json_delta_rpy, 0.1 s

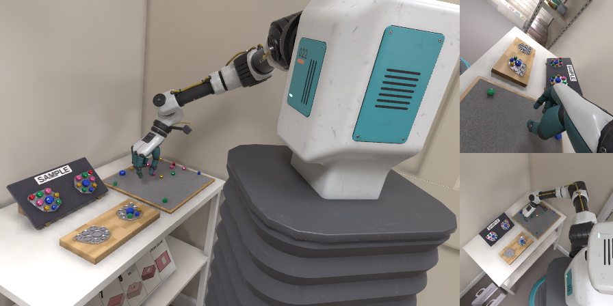R 281 -548 66, 0 0 -100, 80 60 0, 14, tips 15 26 124, 16 67 125, 6 44 74, -10 40 66, -21 39 60. Base. Camera 316 467 591, -27 -88 -38, -96 23 15

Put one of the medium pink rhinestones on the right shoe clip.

{"arm": {"position": {"x": -6.7, "y": -22.4, "z": -0.2}, "rotation": {"roll": 0.0, "pitch": 0.0, "yaw": -1.8}}}
